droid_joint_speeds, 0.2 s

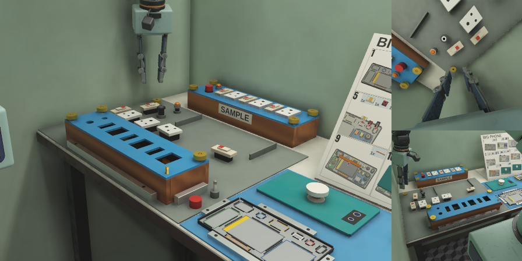R joints -16 55 12 72 -6 47 -34, 617 283 894, 8 14 -99, -87 49 0, 34. Torso joints 391. Base. Camera -69 -619 1200, 64 67 -38, 73 -68 2

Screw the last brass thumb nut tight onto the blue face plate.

[-0.02, 0.44, -0.01, -0.41, -0.03, -0.04, -0.07, 0.76, 0.000, 0.000, 0.000, 0.00]
